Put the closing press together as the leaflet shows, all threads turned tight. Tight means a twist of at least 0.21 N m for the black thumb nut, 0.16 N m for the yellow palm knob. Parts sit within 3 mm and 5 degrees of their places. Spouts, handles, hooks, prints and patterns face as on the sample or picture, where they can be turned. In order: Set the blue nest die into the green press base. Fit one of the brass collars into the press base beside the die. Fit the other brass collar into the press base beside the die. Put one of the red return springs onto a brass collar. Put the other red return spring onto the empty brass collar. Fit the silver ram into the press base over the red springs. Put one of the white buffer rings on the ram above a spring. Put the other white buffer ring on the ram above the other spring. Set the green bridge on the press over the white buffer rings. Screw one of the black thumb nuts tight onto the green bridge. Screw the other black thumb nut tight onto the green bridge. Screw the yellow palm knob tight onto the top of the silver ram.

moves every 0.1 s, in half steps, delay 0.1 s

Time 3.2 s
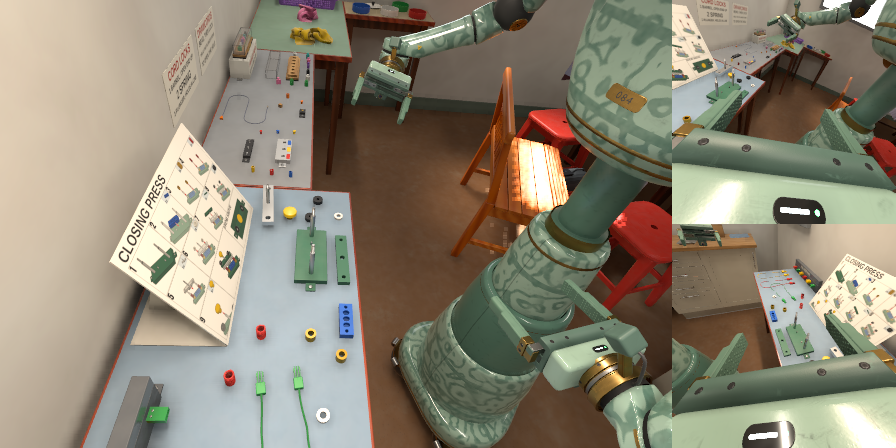C544 R535604455475532409404477518110e611551496 L583605330477518596596489525110e643554311

hold
B501502498
B505507494
B511514488
B516521482
B521528477
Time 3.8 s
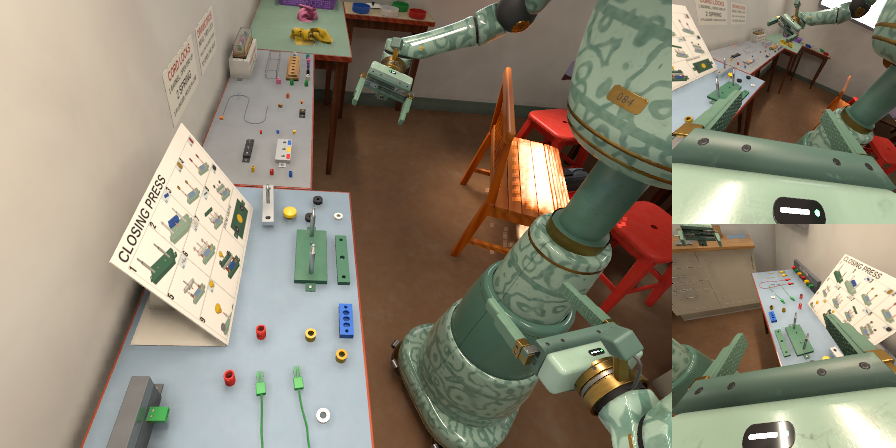C544 R535604453472532409405477521110e612551491 L579605327480518596597490522110e639554305

B525534472
B529538468
B531541464
B533543462
R498500499 B534545462
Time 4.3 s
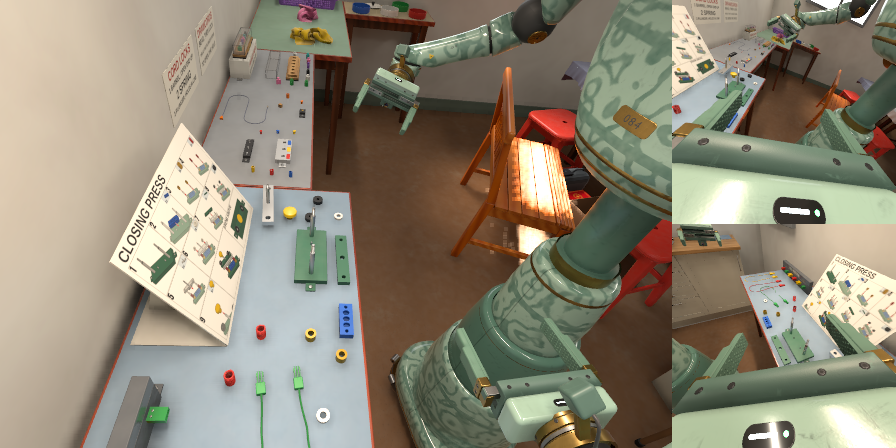C544 R534604442462532413408477532110e616551472 L563605312492518598599490510110e620554284

B534545462
B533543463
B531540465
B528537469
B524532473
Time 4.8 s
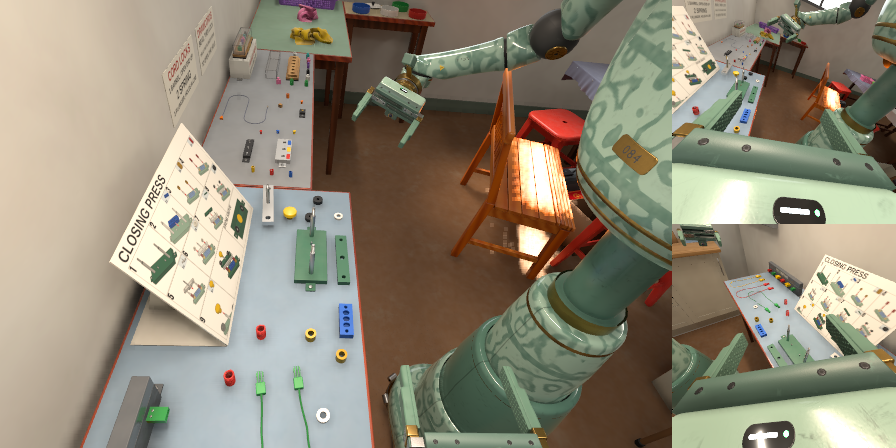C544 R532604431451532419413477543110e617551449 L544605297505518598599489497110e597554263

B520527477
L503498502 B515520483
B510513489
B505506495
hold
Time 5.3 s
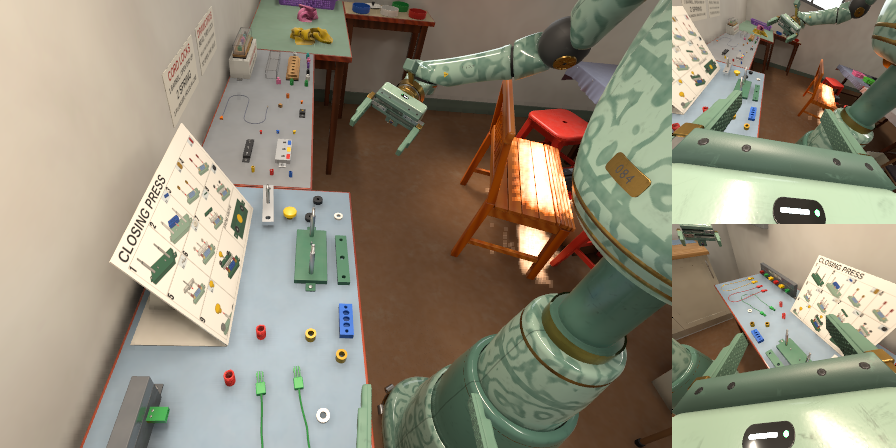C544 R531604426447532422415477548110e617551440 L535605292510518598599489491110e586554254

hold
hold
hold
hold
hold
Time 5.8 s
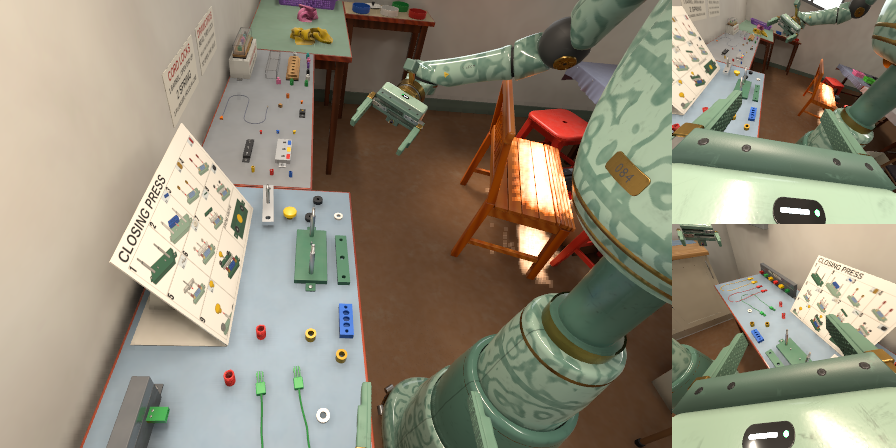C544 R531604426447532422415477548110e617551440 L535605292510518598599489492110e587554254

hold
L502498501e507508497
Le511514498
Re508510505 Le514518497
R500496500e510510507 Le515520495
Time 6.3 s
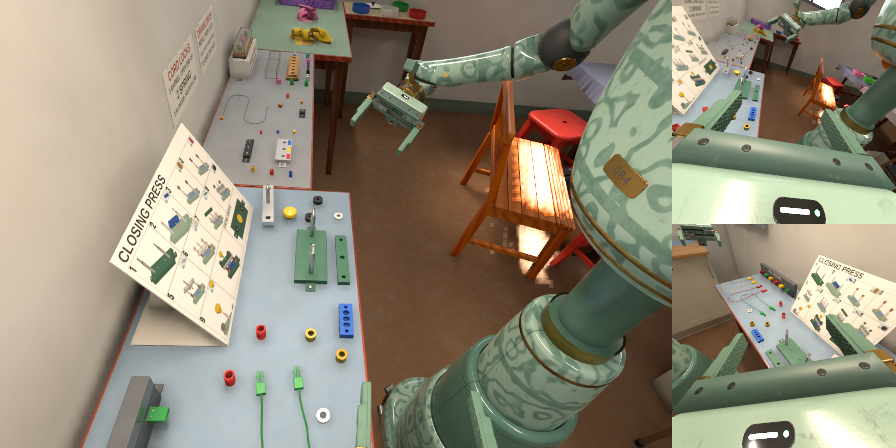C544 R531604426447532422415477548110e618552440 L535605293510518598599489492110e588556254

Re510512507 Le516524494
Re512516508 Le516526494
Re512516508 Le519528493
Re513518509 L501498498e519530493
Re513520509 Le518532490
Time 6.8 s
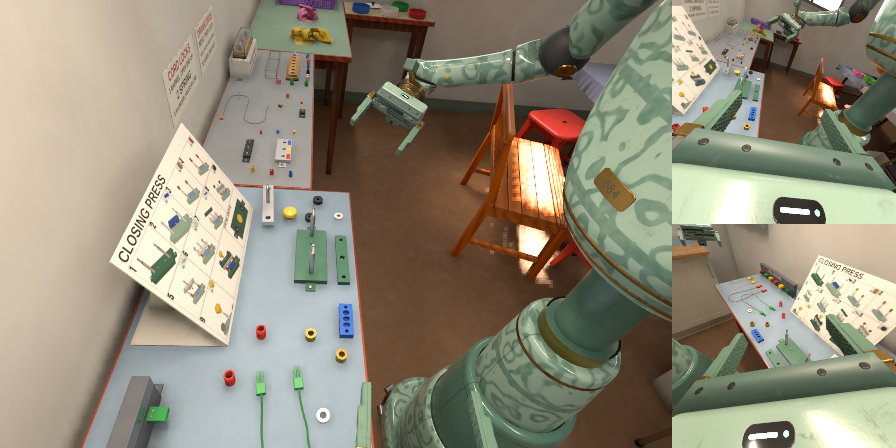C544 R531604426447532422415477548110e621556442 L535605292510518598599489492110e593563252

Re514522511 Le518534490
Re514522511 Le516536489
Re516524513 Le516538489
R498498499e515526514 Le516540486
Re515526514 Le516540486
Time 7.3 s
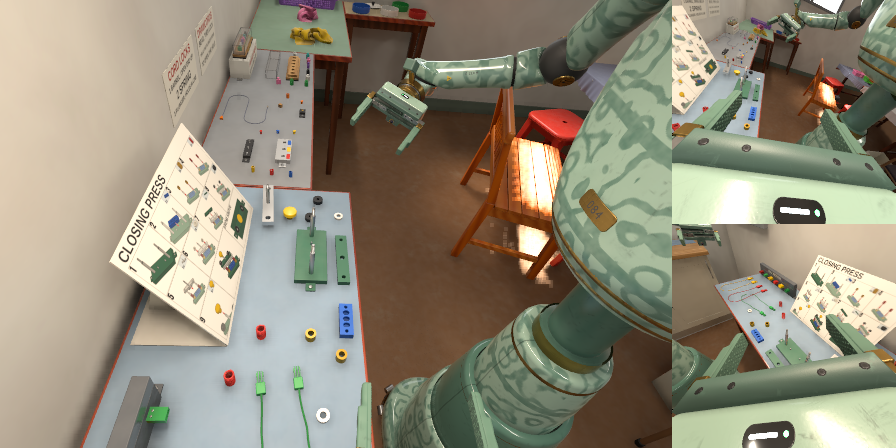C544 R531604426447532422416477548110e625562446 L535605292510518598599489492110e597573249

Re513526513 Le513540487
R501498498e513526513 Le511540486
Re512526515 Le510540485
Re512526515 L502498501e510540485
Re509526515 Le509540487
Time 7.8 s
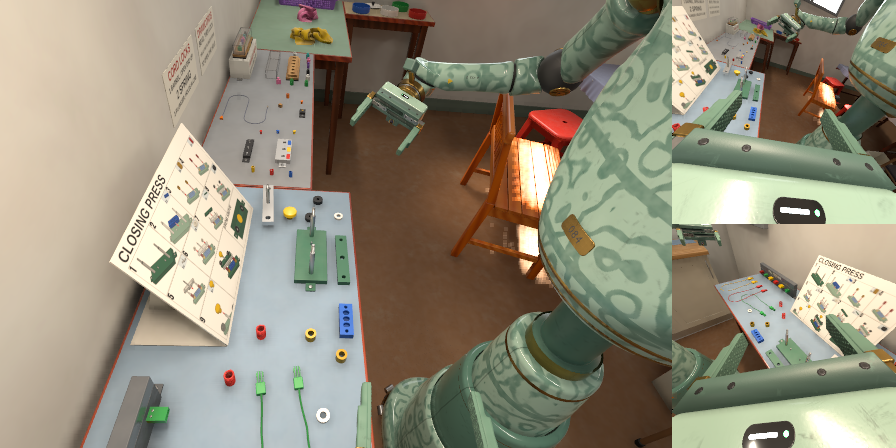C544 R531603426446532422416477548110e628569449 L535605292510518598599489492110e600583246

Re509526515 Le507540485
Re507526514 Le505540484
Re507526514 Le503538485
Re506524513 Le503538485
Re506524513 Le501536484
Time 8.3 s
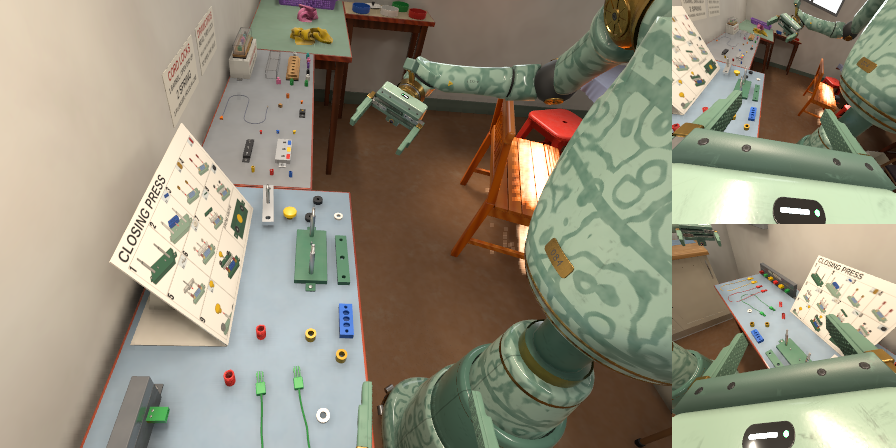C544 R531603426446532422416477548110e630575453 L535605293510518598599489492110e602593242

Re504524512 Le500536486
R499500497e504524512 Le499536487
Re503524514 L501500498e499536487
Re504524512 Le497536486
Re502524511 Le495536485
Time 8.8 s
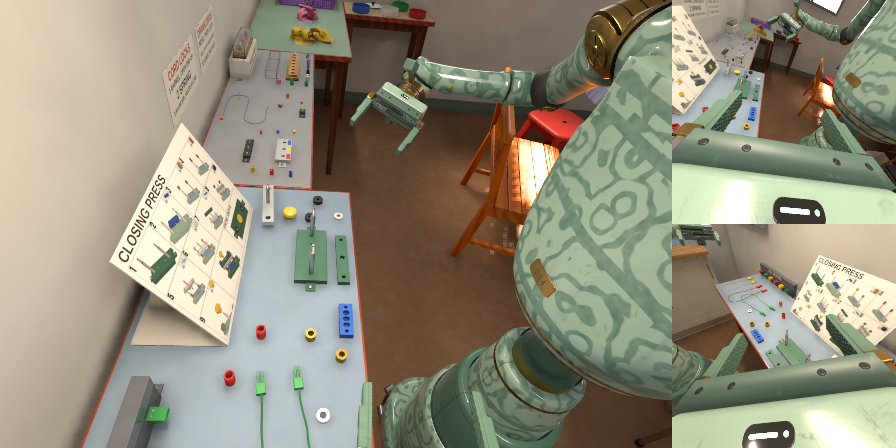C544 R531603426446532422416477548110e632581457 L535605292510518598599489492110e601603238

Re502524511 L502498501e495536485
Re501526510 Le493536486
Re501526510 Le493536486
Re499526509 L501500498e491534485
Re499526509 Le490534486
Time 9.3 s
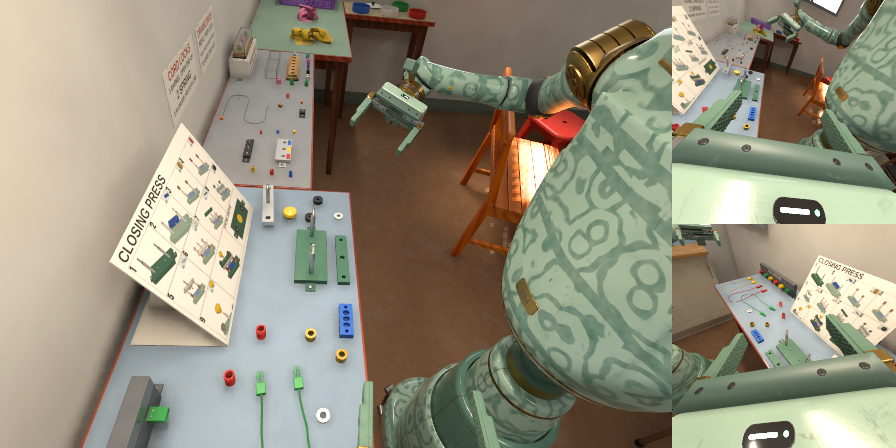C544 R531603426446532422416477548110e632588459 L535605293510518598599489492110e600612234

R501500498e499526509 Le489534488
Re497526508 Le487534487
Re497526508 L502500501e487534487
Re496526507 Le487532487
R500500500e496524507 Le488528490
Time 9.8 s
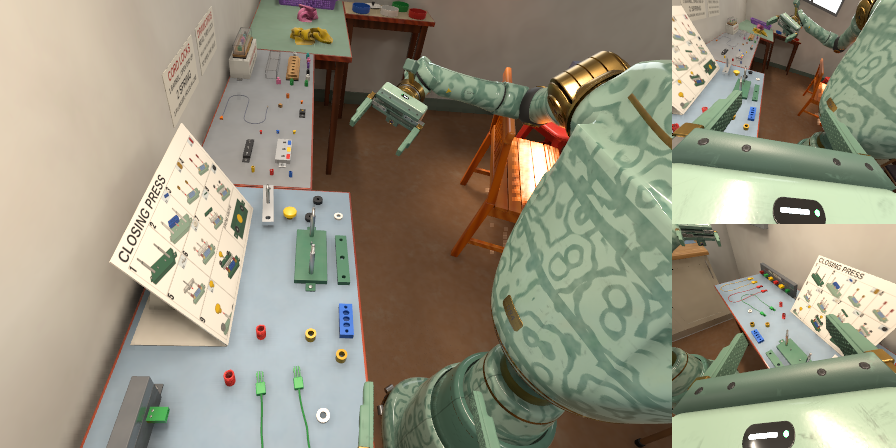C544 R531603426446532422416477548110e632595462 L535605293510518598599489492110e597621231

Re495520504 L500500500e489522491
Re495518504 Le490520493
Re495516504 Le490518493
Re495514504 Le490516493
R498502499e496512502 Le493512493
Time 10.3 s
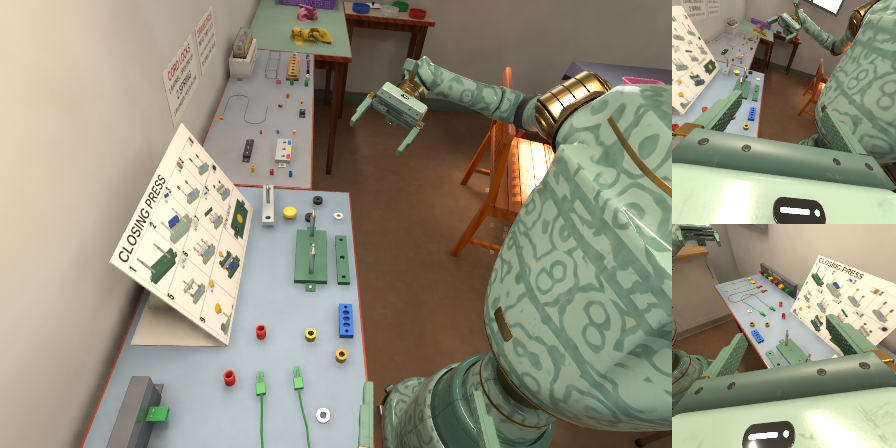C544 R531603426446532422416477548110e631599463 L535605293510518598599489492110e594626228

Re496510502 L501502498500500500500
hold
Re499508502 Le496508500
hold
hold
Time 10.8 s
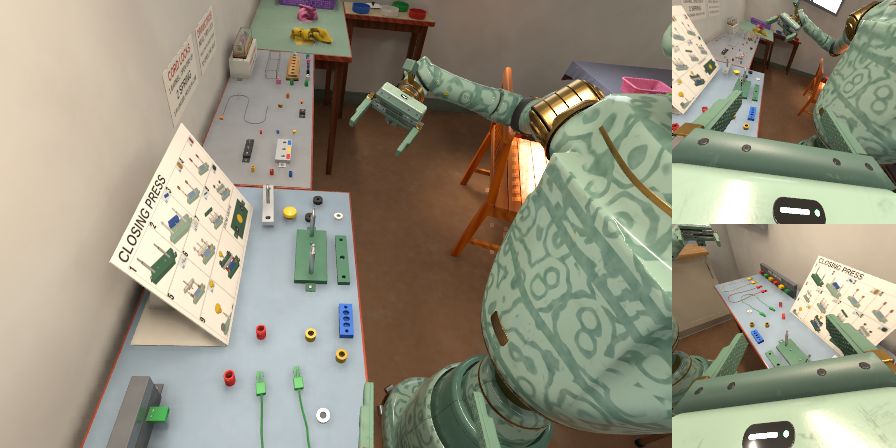C544 R531604426446532422416477548110e631601463 L535605292510518598599489492110e593628227

L500500500
hold
hold
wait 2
R501502498503498502500
R501504498507496507500
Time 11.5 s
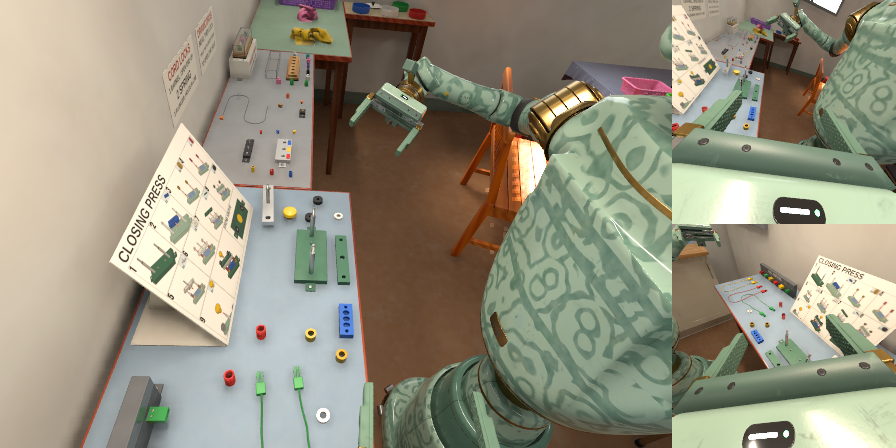C544 R531604426446532422416476548110e631601463 L535605292510518598599489492110e593628228

R499508497514492511500
R498512496520490517500e495498504
R495516497526488522500e494496506
R495520497532484528500e493500503
R493522496537480531500e491498503
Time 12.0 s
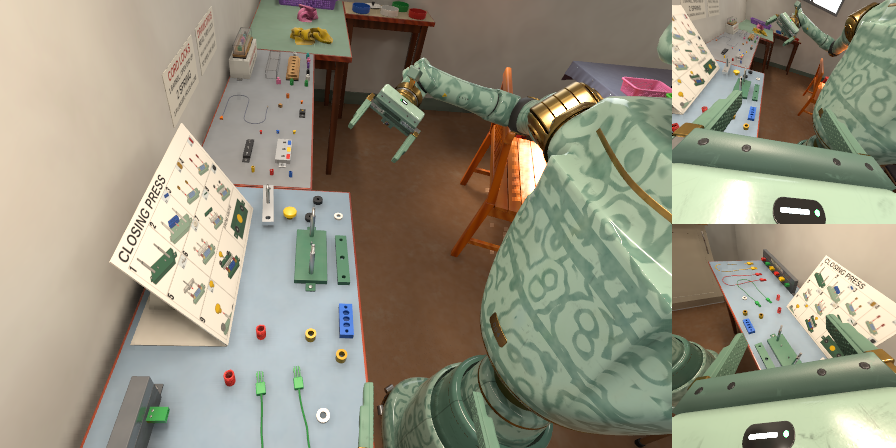C544 R530608425448539424418453533110e629601463 L535605292510518598599489492110e593628227

R493524496541478536500e491496503
R493528496546474539500e490496505
R493530496551468542500e490498505
R492532497556464546500e487498506
R493532500560458548500e487496506
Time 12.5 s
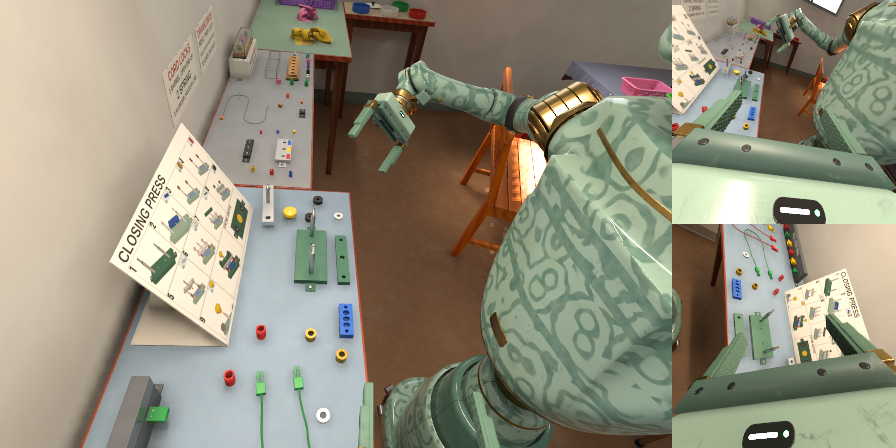C544 R528615424450551430439422486110e626601465 L535605292510518598599489492110e593628227

R492532502563454550500e484496506
R491532503563450553500e482494505
R488532504568444553500e484494506
R490530505571440553500e484492506
R488530507572436554500e484494506
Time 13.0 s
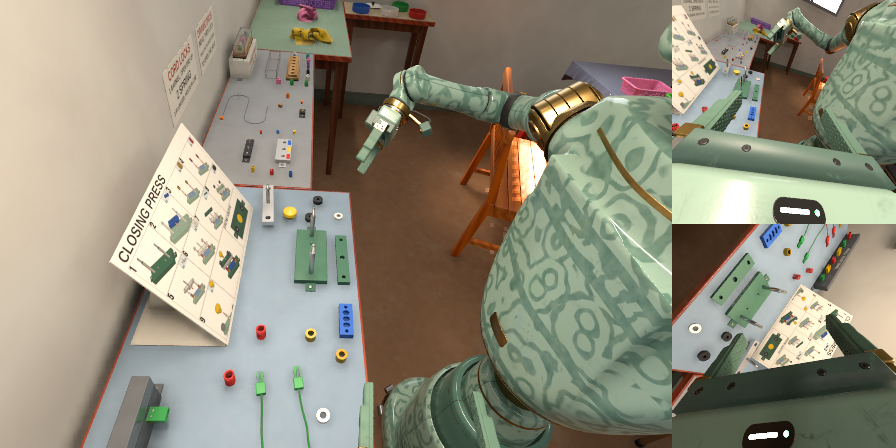C544 R525623425452566443499434424110e622599466 L535605292510518598599489492110e593628228

R489528510573432552500e484494506
R485524512575430550500e484492506
R485520512575426546500e484494506
R487518513576424544500e482492505
R485516516576424542500e484490506
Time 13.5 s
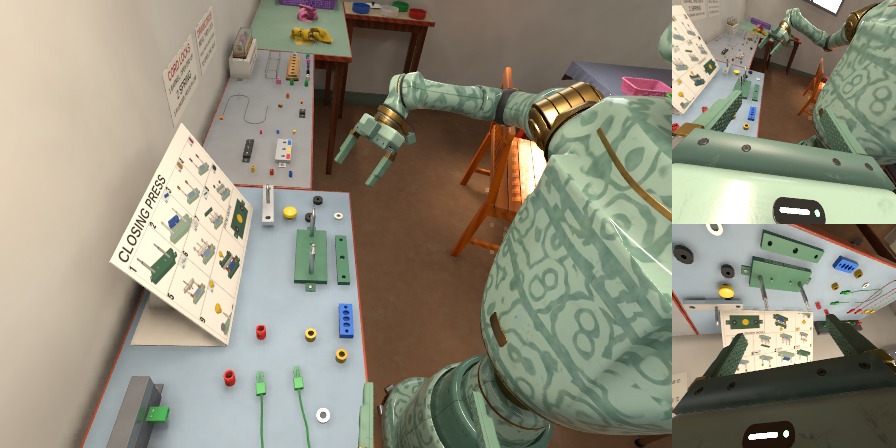C544 R521630428451577461568506427110e618598468 L535605292510518598599489492110e593628227

R485512516575424539500
R483508515574422536500
R483506515575424532500
R483504515574426529500
R484500514572428525500
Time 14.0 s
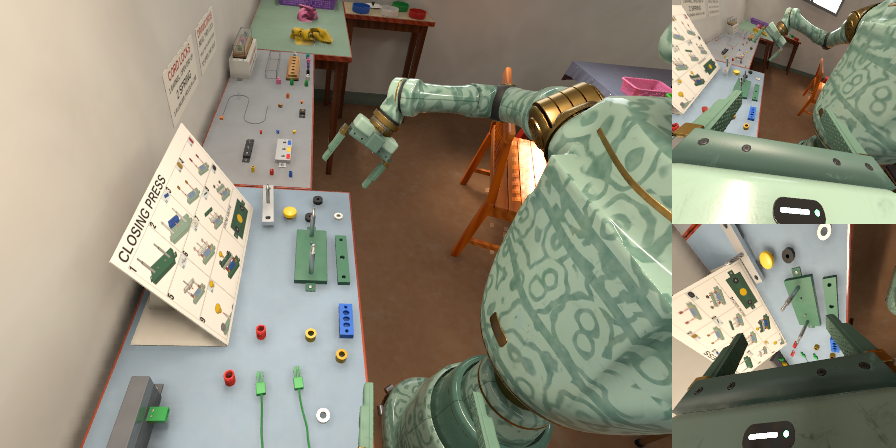C544 R517632432446581479582557507110e614596469 L535605292510518598599489492110e593628227

R485498512569432523500
R485496512565436518500e491494503
R485494512561440516500e489496502
R486492510558444514500e491492503
R487494509555448511500e493494503
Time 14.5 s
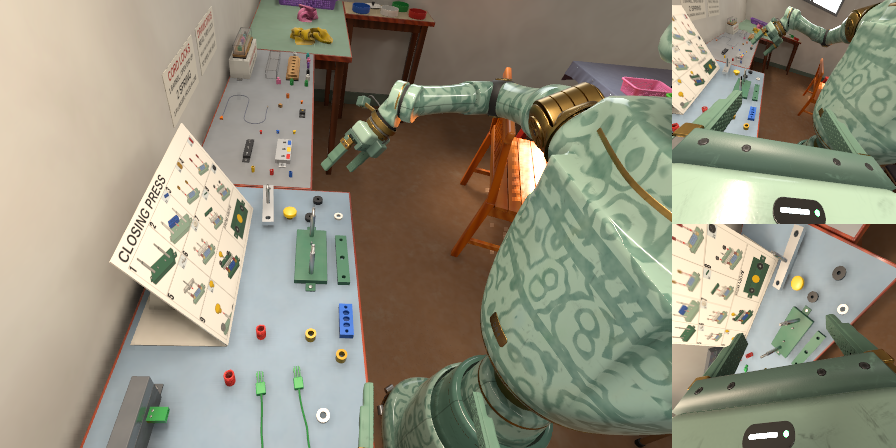C544 R513631435440579494548542577110e611593470 L535605292510518598599489492110e593628227

R488492507548454510500e494496501
R491492506544460509500e494494501
R491492506539466506500e494496501
R492494505533472504500e494498501
R493494503526478505500e496500500
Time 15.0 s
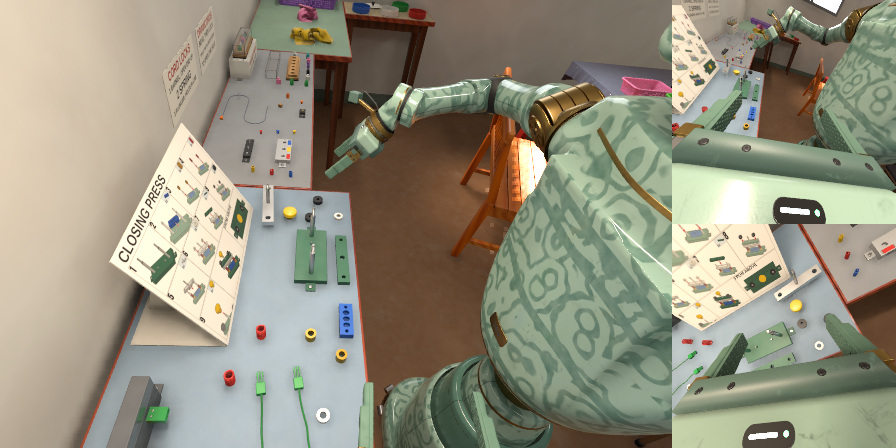C544 R510630436435576502514510598110e609592470 L535605292510518598599489492110e593628228

R497496501519484503500
R497496501512490500500
R500498500504494500500
R500498500502498501500
hold
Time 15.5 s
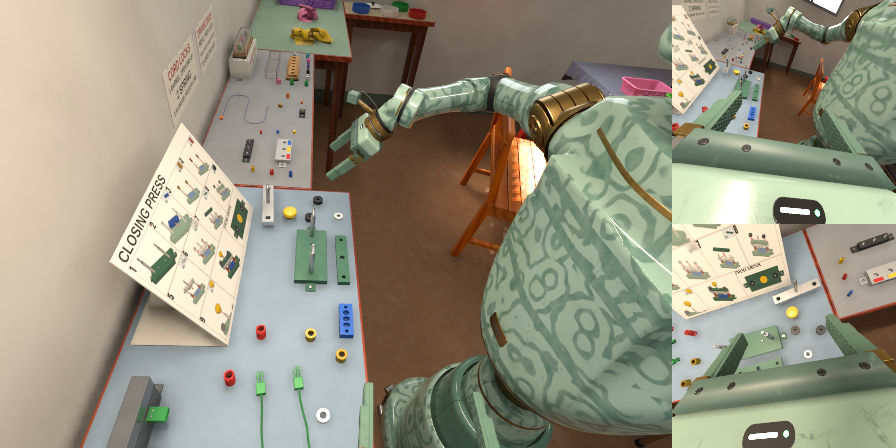C544 R509629437433574504505500600110e609591471 L535605292510518598599489492110e593628227

hold
R504508491
R505516477498500499486
R509530453e483504501
R513544435500498500500e474522493
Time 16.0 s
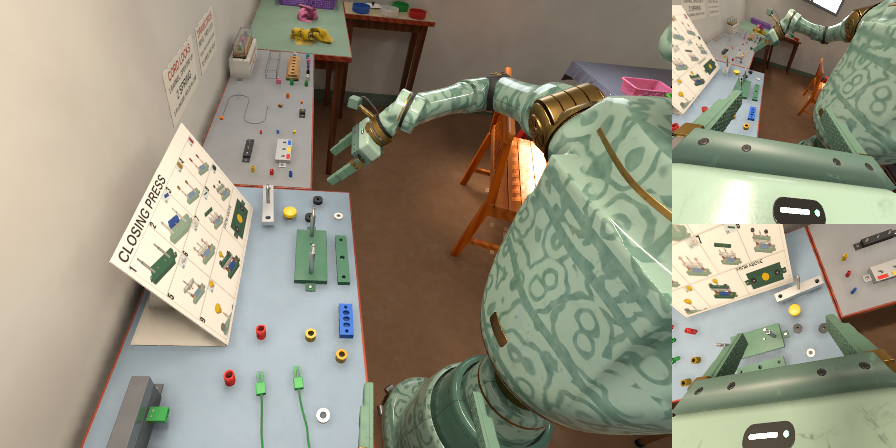C544 R510633432434575503506500600096e607591471 L535605292510518598599489492110e593628227

R518556421500496500500e475556479
R519560415e480592461
R518562409499496497500e485610445
R519562408
R519562408498496499500
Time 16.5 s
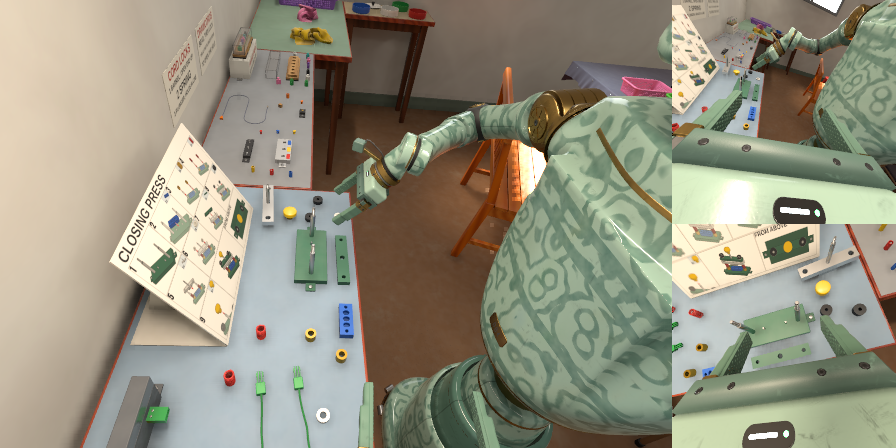C544 R515648409434575502503500600096e602613460 L535605292510518598599489492110e593628227

R519562408498496499500
R518562409
R519560408499498497500
R517554404499496497500e503564418
R515546403
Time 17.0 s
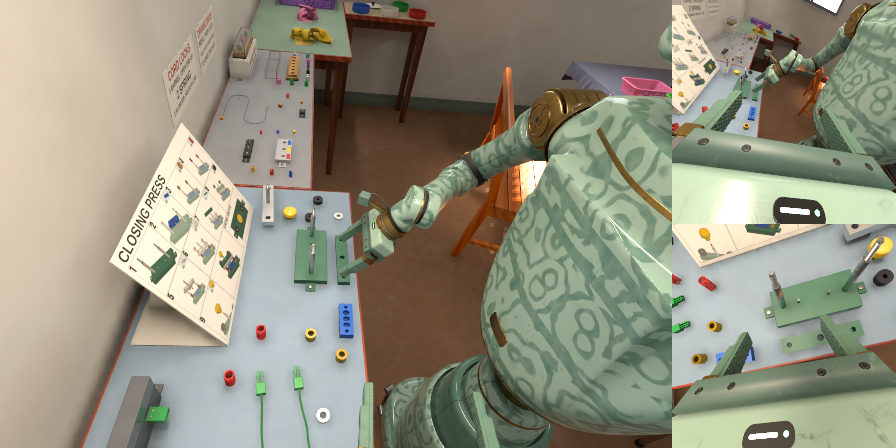C544 R519664385435576500500500600096e601633440 L535605292510518598599489492110e593628227

R513534399498496499500
R510520399
R506512413
R504512431500498500500
R503514459
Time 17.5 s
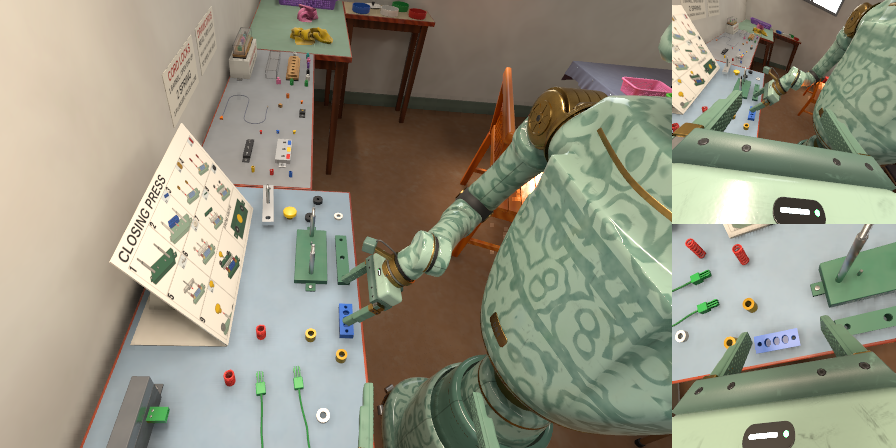C544 R521669361436576498498500600096e599643420 L535605292510518598599489492110e593628228

R501514484
R501508498
hold
hold
hold
hold
